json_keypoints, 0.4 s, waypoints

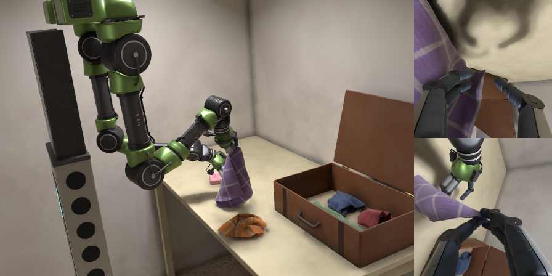R 494 -67 272, 58 56 -59, 43 41 81, 0, tips 0 -5 146, 12 3 147, -12 4 148. L 540 -8 89, 45 -62 -64, 81 58 0, 40, tips 0 29 146, 12 -28 147, -12 -28 147. Base. Camera -218 -1438 815, 38 87 -31, 90 -43 -9
{"right": {"points": [424.7, -134.1, 342.8, 490.0, -70.9, 263.7, 498.6, -62.8, 279.8], "thumb": [0.0, -5.3, 146.0], "index": [11.5, 3.1, 147.3], "middle": [-11.5, 3.5, 147.7]}, "left": {"points": [486.0, 66.2, 166.4, 564.2, 9.2, 89.3, 515.4, -26.0, 89.3], "thumb": [0.0, 29.3, 145.7], "index": [11.5, -27.9, 146.8], "middle": [-11.5, -28.0, 146.8]}, "base": [0.0, 0.0, 0.000]}

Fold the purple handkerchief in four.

{"right": {"points": [424.7, -134.2, 342.7, 490.0, -71.0, 263.7, 498.6, -62.8, 279.8], "thumb": [0.0, 14.0, 135.4], "index": [11.5, -11.7, 140.1], "middle": [-11.5, -11.8, 140.2]}, "left": {"points": [501.4, 44.9, 151.3, 579.4, -12.2, 74.2, 530.6, -47.3, 74.1], "thumb": [0.0, 29.4, 145.7], "index": [11.5, -28.4, 146.7], "middle": [-11.5, -28.1, 146.8]}, "base": [-0.1, 0.0, 0.000]}
